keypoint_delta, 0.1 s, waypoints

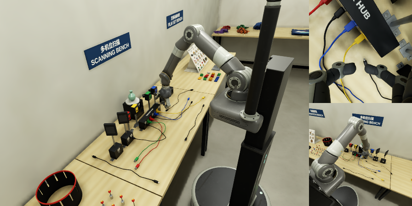R 16 884 1373, -8 100 2, -36 -5 93, 18, tips 0 -22 158, 30 125 157, 0 19 160, -30 124 157. Base. Camera 956, -4 52 85, 100 8 0

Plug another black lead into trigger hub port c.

R520502540522501518499501491t500501500i500499500m500500500r500499501
